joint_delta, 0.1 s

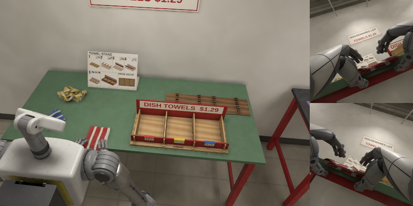R joints -2 28 -52 90 -120 -48 148, 467 -47 7, 84 36 -39, 42 0 91, 69, tips 12 8 134, 25 94 135, 7 94 135, -11 94 131. L joints 11 34 -73 89 -102 -65 141, 466 52 5, 85 -35 -39, -42 0 -91, 69, tips 12 -8 134, 25 -93 136, 7 -93 135, -12 -94 131. Torso joints 765. Base. Camera -454 -491 1363, 71 7 -70, 11 -99 1

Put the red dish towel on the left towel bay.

R500501500501500500500497t501503500i500497500m500496500r500496500 L500500500500500500500497t500497500i500502500m500503500r500503500 B500500500
